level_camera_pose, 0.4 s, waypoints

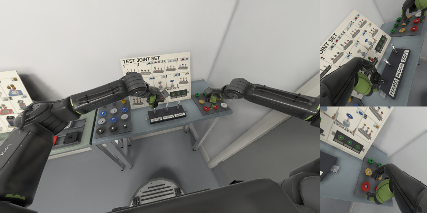R 290 461 435, 1 100 0, 1 0 100, 44, tips 15 17 124, 23 76 125, 6 76 125, -10 40 66, -22 39 60. L -32 417 391, 0 100 0, -36 0 -93, 32, tips 15 -24 124, 24 -71 125, 6 -72 125, -10 -43 56, -22 -42 51. Base. Head -10 48. Camera 1332, 0 75 67, 100 0 0
R573615359501600500501500600044t500500500i500500500m500500500r500500500l500500500 L492604348500600500464500407032t500500500i500500500m500500500r500500500l500500500 B500500500 E500500

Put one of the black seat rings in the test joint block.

Rt500500499 L492616348500600500464501407018t501487497i499507499m500507498l501501501
